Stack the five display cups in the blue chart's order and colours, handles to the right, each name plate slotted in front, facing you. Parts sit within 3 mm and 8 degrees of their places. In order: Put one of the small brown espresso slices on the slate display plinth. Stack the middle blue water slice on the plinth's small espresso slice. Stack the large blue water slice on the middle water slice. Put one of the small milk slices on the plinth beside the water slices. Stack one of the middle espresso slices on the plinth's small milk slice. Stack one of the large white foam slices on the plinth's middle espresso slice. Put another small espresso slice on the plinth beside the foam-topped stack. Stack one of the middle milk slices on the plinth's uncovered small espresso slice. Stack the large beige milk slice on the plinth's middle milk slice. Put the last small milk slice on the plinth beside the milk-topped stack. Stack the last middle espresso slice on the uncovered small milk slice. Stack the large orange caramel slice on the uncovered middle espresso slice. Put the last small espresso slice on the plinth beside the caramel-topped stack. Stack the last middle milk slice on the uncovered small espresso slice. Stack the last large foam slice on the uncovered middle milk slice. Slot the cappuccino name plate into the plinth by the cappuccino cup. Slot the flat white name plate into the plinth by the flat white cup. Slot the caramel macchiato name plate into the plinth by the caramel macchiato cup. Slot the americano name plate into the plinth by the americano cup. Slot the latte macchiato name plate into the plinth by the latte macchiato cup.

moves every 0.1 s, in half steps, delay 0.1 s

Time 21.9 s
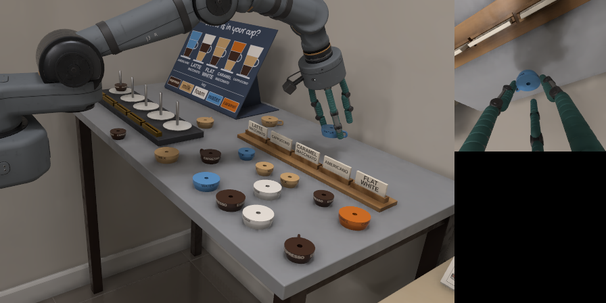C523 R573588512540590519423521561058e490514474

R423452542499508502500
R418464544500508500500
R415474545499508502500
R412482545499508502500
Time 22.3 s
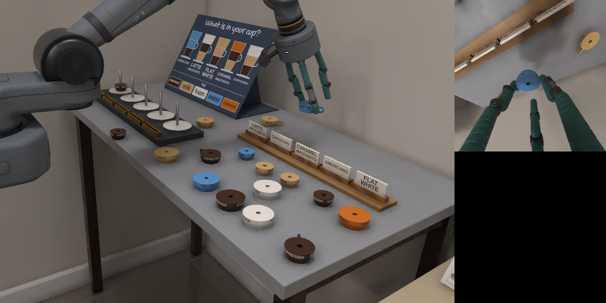C523 R557577520541590516427521565058e477499479

R413488548499508502500
R413494548499508502500
R414498546499508502500
R423500542499506502500
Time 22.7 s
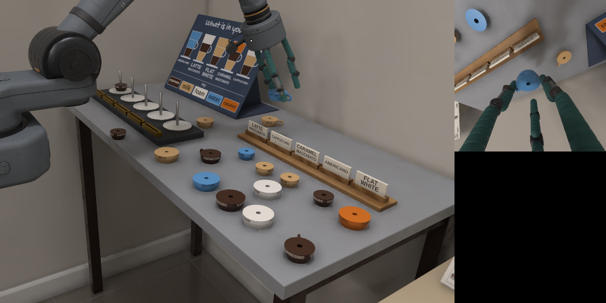C523 R538574531542590514431521569058e463490485

R433500536499504502500
R454500524
R473500513
R488500505
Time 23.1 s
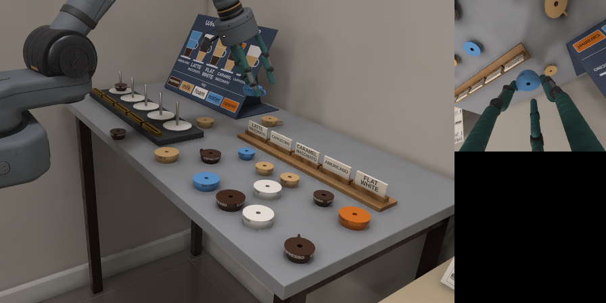C523 R524574539542590512434521572058e454487490

hold
hold
B500504500
R500500500 B500515500
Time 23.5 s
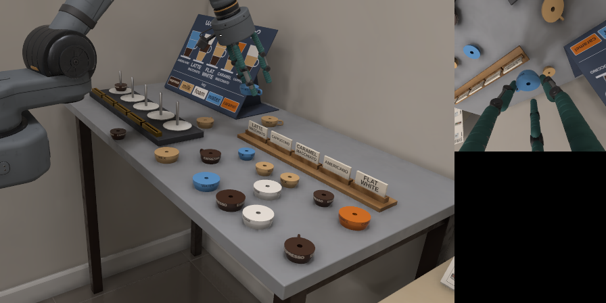C523 R523574539542590512433521572058e453487491

B500530500
B500544500
B500553500
R498500504498502499500 B500557500
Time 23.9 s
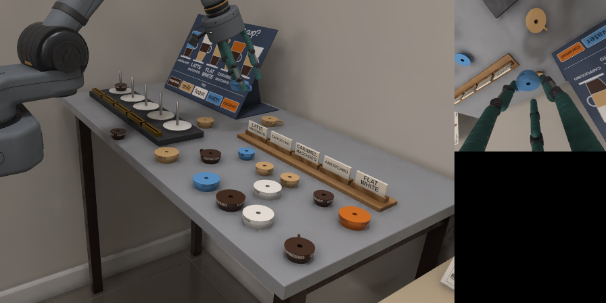C523 R514574551541590513433521572058e447487500

B500555499
R501500498 B500547499
B500536500
B500521500
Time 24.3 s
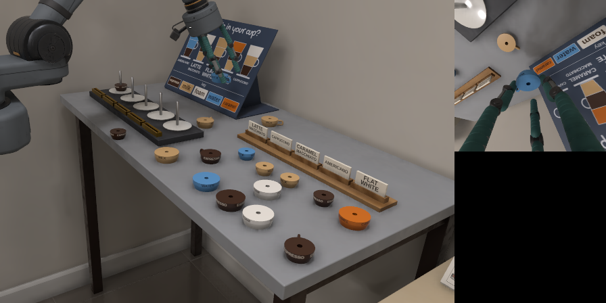C523 R501574570542590511434522572058e433487520

hold
hold
R503500495502498501500
R500500500
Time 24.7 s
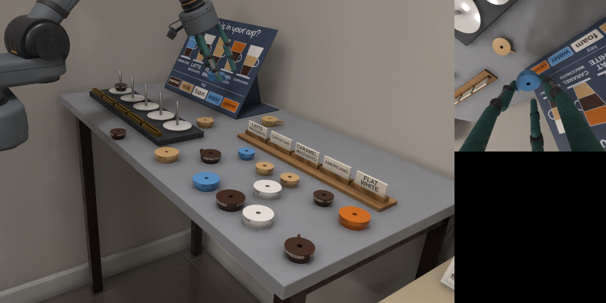C523 R500574572542590512434521572058e430487524

hold
hold
hold
R491496504
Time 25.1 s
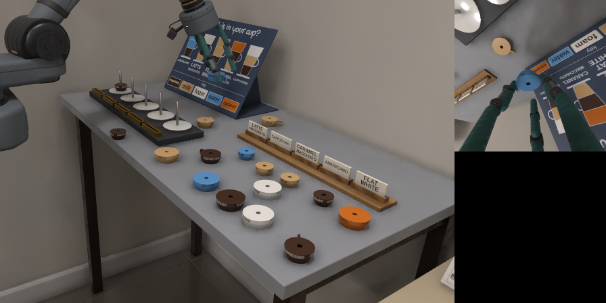C523 R500574572542590512434521572058e430487523

R476492512
R450494529500504500500
R426496541500506500500
R413498548498508499500
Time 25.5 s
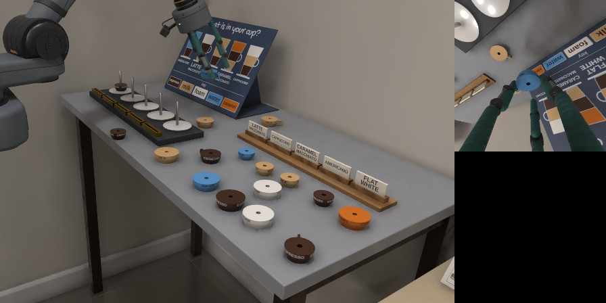C523 R492573576542590512435521573058e426486525

R410500549498510499500
R411500547500510500500
R411500547499510502500
R410500549499510502500
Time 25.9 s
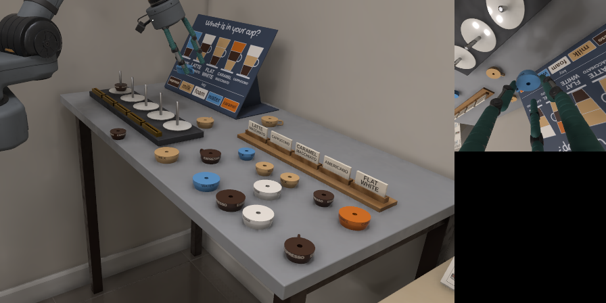C523 R473572587543590508440521577058e414485532

R410502551500510500500
R410502549500508500500
R411500547500508500500
R411500547500510500500
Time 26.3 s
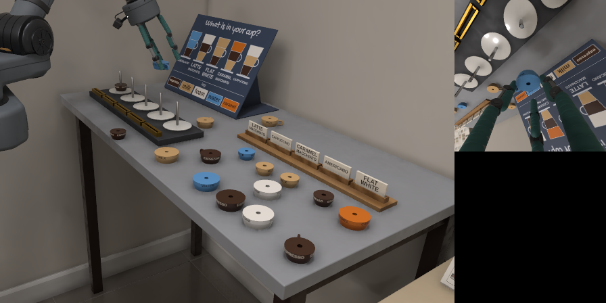C523 R453572598543590505446521581058e403487540

R410502549500510500500
R410502549500508500500
R413502548500508500500
R419504545500508500500
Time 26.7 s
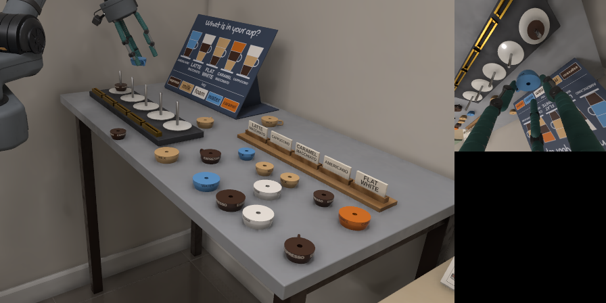C523 R434573608544590502452522585058e392491549

R430508541500506500500
R450512529
R472514515500500500500
R490516506
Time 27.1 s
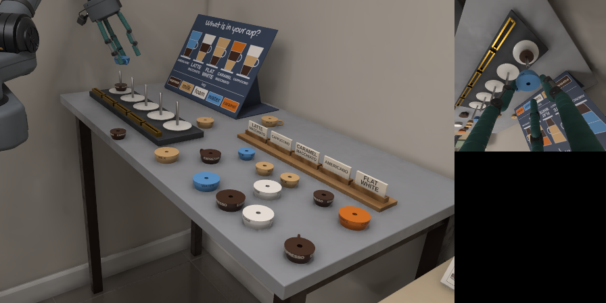C523 R421575616544590500456522587058e383498558

R496516503
R500510500
R500504500
hold
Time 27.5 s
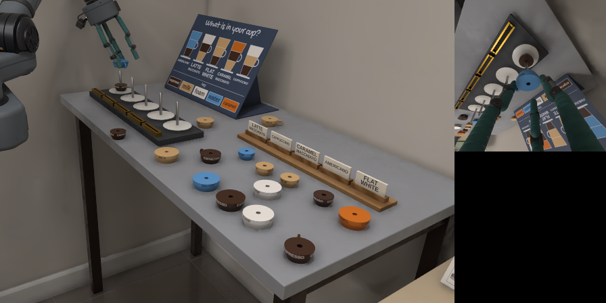C523 R420577616544590500455522587058e382499559

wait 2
R497506501
R495514502
R496518500
R498520499
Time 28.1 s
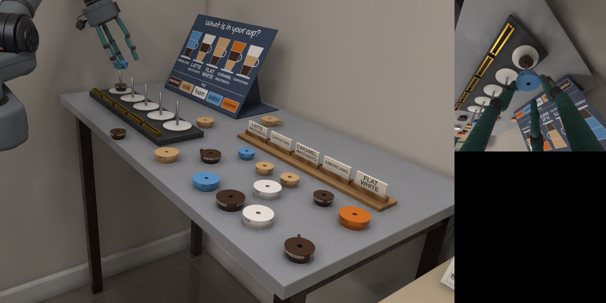C523 R419579617544590500455522587058e382500559

R500528500
R500538500
R500546500
R500548500
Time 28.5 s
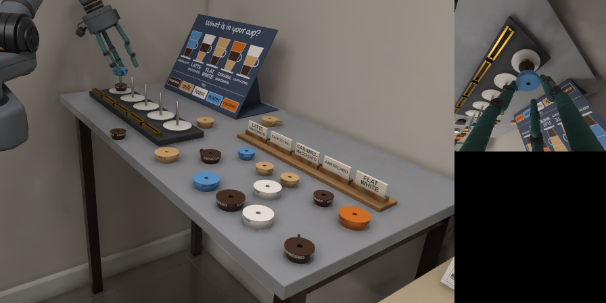C523 R419585616544590500455522587058e382502560

R500534500
R500518500500500500518
R500506500
hold
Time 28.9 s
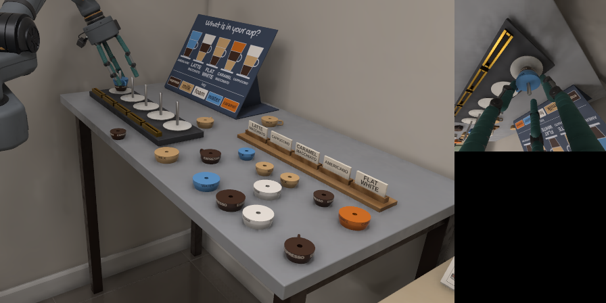C523 R419593616544590500455522587059e382504562

hold
hold
hold
hold
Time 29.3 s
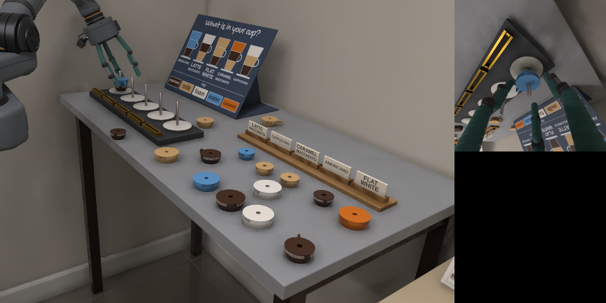C523 R419593616544590500455522587076e382504562

hold
R500484500
R502464496
R513448473501498503500
R528442445500498504497
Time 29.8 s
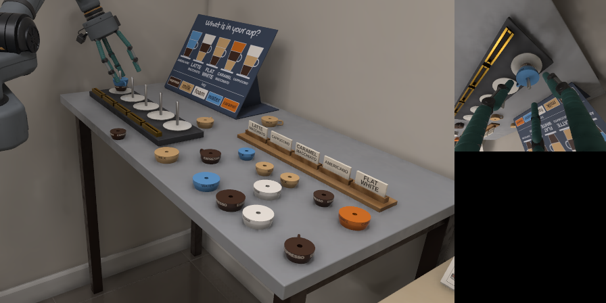C523 R419588616544590500455522587076e382503561

R539452421499498506500
R544470408496496507500
R547486403496496509500
R546492400496496509500
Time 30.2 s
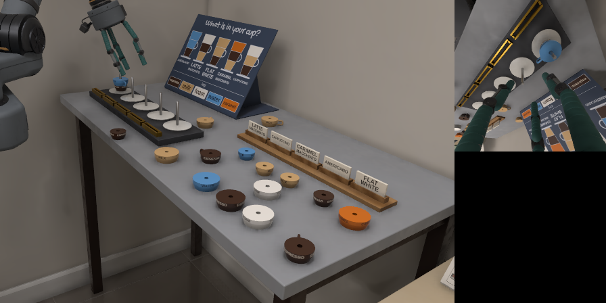C523 R428579598540592501451520585073e389488547

R547494398496498509500
R548496401496498509500
R548498401496496509500
R548500401498496508500
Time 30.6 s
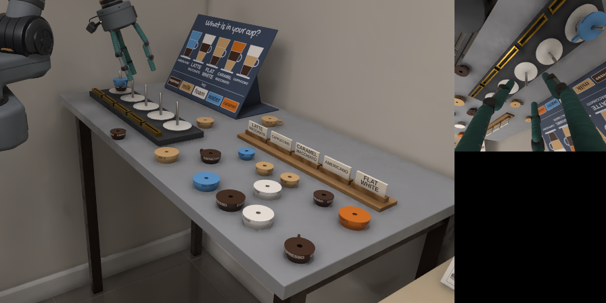C523 R438578576533594501447518583073e397479530

R548500401498496508500
R548500401496496509500
R548500401496496509500
R548500401498496508500
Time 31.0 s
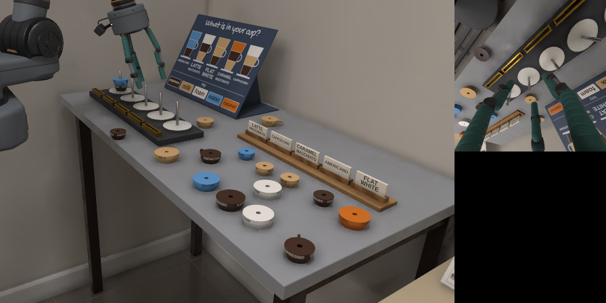C523 R448578555528596501443516581073e403474513

R548500401498496508500
R548500401497496510500
R548502403497496510500
R547502403498496508500
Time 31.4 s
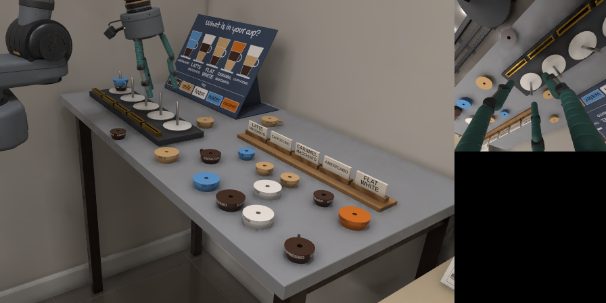C523 R459578533521598501439512579073e409473498

R548500401496496507500
R548498401496496507500
R548500401498496508500
R548502401498496508500
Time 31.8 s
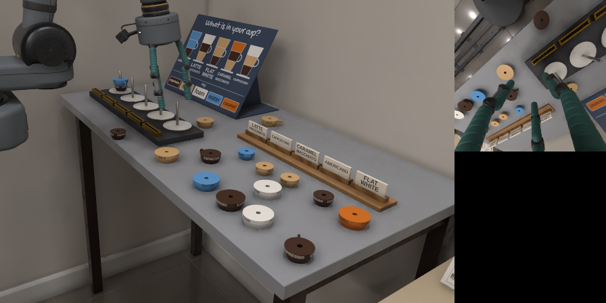C523 R469578511515599500436509577073e415472486

R548502401498494508500
R548504401498494508500
R547508403498496508500
R547510403499496506500
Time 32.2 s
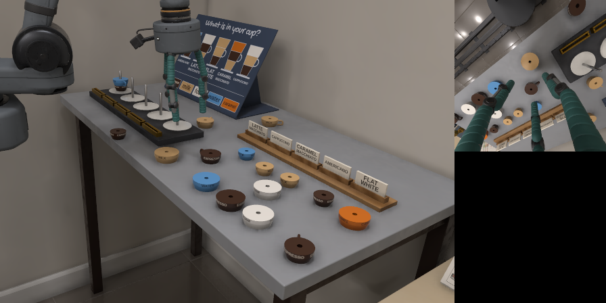C523 R479579489508600501433505574073e424473476

R547514403499496506500
R546520404498496508500
R542532412499496506500
R536542424498496504500
